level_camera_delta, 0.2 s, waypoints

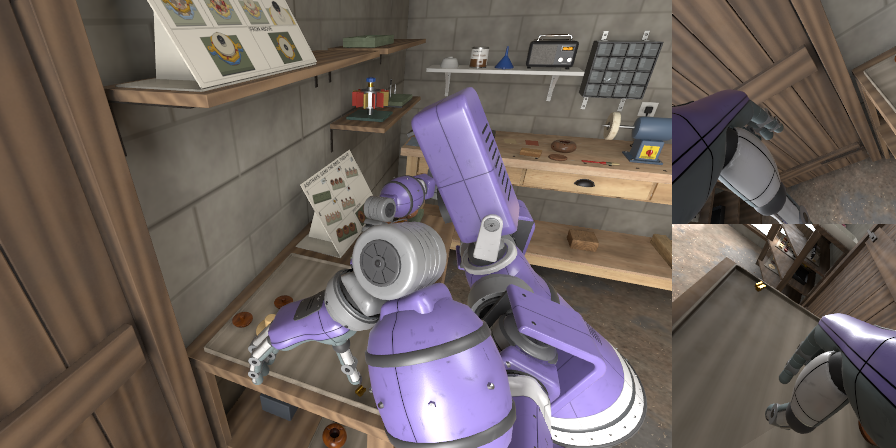R 75 653 809, 0 100 0, -48 0 -88, 14, tips 15 27 124, 15 68 126, 6 44 74, -10 40 66. L -42 391 320, 0 100 0, 98 0 -22, 96, tips 15 12 123, 21 -106 124, 4 -106 125, -13 -107 122. Base. Camera 1592, -1 49 87, 100 2 0

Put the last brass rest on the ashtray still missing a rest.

R500500498500498500501t500500500i500500500m500500500r500500500 L500499500500500500500 B500500500
